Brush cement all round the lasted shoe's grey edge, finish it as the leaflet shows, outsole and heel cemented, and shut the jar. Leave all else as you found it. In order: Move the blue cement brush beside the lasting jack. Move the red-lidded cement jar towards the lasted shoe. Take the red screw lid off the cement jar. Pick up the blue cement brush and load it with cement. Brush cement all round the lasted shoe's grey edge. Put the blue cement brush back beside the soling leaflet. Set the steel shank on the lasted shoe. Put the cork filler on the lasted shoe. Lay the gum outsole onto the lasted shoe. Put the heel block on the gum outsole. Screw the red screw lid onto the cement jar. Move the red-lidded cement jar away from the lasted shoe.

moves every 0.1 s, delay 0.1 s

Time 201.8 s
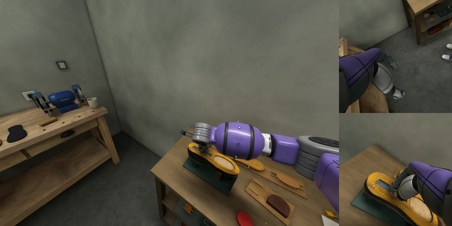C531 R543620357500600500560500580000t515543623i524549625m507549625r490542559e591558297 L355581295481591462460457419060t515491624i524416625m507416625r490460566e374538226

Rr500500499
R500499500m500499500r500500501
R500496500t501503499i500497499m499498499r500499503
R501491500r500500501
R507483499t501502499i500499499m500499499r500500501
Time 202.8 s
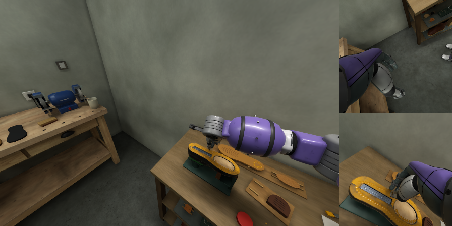C531 R554610354500600500560500580009t515534625i525558627m507559626r490541561e601553291 L355581294481591462460458419060t515491624i524416625m507416625r490460566e374538226

R563495490i497519497m499519498e535481459
R565495489t500493499
R567496489
R565499489m500502500
R563506490
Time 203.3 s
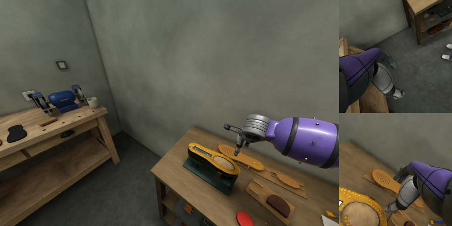C531 R586606349500600499560500580071t515504625i524590625m506590625r490540566e618544270 L355581295481591462460458419060t515491624i524416625m507416625r490460566e373538226

R559515490
R559524490
R558530490501500500500
R558534490
R559536490
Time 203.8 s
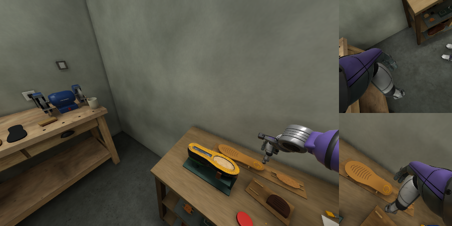C531 R618615344500600500560500580072t515503624i524590625m506590625r490540566e623540256 L355581295481591462460458419060t515491624i524416625m507416625r490460566e373538226

R556534490
R553533491
R551534491
R546535493
R538535494
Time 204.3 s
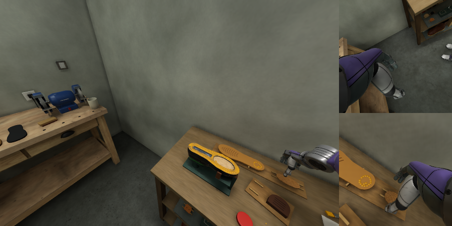C531 R647633339500600500560500580072t515503624i524590625m506590625r490540566e623544257 L355581295481591462460458419060t515491624i524416625m507416625r490460566e373538226

R524530497e490519520
R513523498
R504514501
R501509500
hold
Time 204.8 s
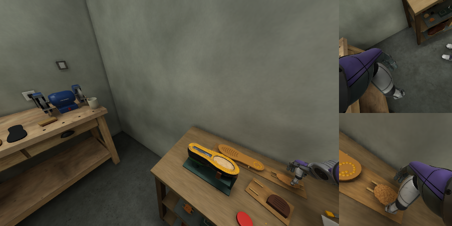C531 R659647337500600500560500580072t515503624i524590625m506590625r490540566e619552265 L355581295481591462460458419060t515491624i524416625m507416625r490460566e373538226

hold
hold
R499504500
R499508499
R499513499
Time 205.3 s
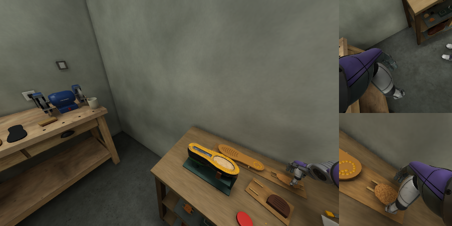C531 R659648337500600500560500580072t515503624i524590625m506590625r490540566e618553265 L355581295481591462460457419060t515491624i524416625m507416625r490460566e374538226

R500515499t500503500i500495500m500497500
R500514500t500505500i500493500m500495500
R501510500t500505500m500495500
R500506500t500505500i500494500m500495500
Rt500504500i500494500m500495500
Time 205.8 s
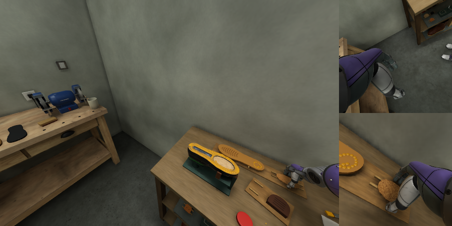C531 R659654337500600500560500580063t515507624i524584625m506586625r490540566e615558268 L355581295481591462460457419060t515491624i524416625m507416625r490460566e373538226

Rt500504500i500494500m500495500
Rt500504500i500495500m500495500
Rt500499500i500499500m500495500
Rt500499500i500501500m500495500
Rm500495500
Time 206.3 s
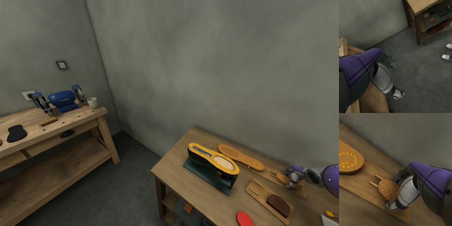C531 R659655337500600500560500580053t515511624i524579625m506579625r490540566e615559268 L355581295481591462460457419060t515491624i524416625m507416625r490460566e373538226

Rm500495500
Rt500506500i500497500m500499499
Rt500513499i500495500m500497499r500500497
R500499500t501518498i499492499m500495498
R500497500t501515498m500493498r500500497
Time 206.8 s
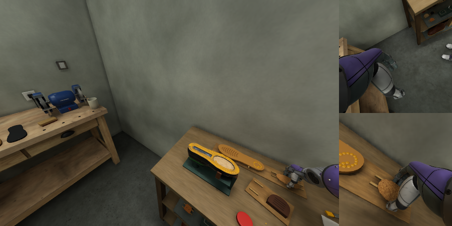C531 R659655337500600500560500580051t515511624i524578625m506577625r490540565e615559268 L355581295481591462460457419060t515491624i524416625m507416625r490460566e373538226

R500493500t501515498i499492499m500491498r500500497
R497486500
R491480500r500500497
R481477500r500501497
R470475500
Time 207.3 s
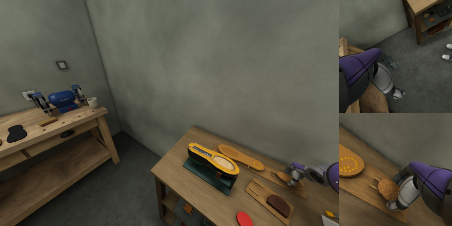C531 R657650337500600500560500580050t515512624i524577625m506576625r490540561e618554265 L355581295481590462460457419060t515491624i524416625m507416625r490460566e373538226

R458474502500499501500r500501497
R448472503
R443472503
R441472503r500501499
R442474503
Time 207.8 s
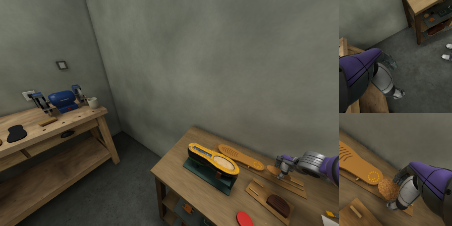C531 R635636338500600501560499580050t515512624i524577625m506576625r490541557e623544256 L355581295481590462460457419060t515491624i524416625m507416625r490460566e373538226

R446476502
R445475502
R443473503
R440473503499499501500
R439473503e493503522
